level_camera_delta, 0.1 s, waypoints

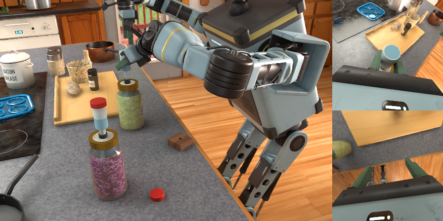R -171 329 1314, -1 100 0, -30 -1 95, 94. L -163 354 1046, -65 60 47, 58 -1 82, 31. Base. Camera 592, -2 46 89, 100 3 0

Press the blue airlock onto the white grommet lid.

R500500500501500500500 L500500500500500502469 B500500500
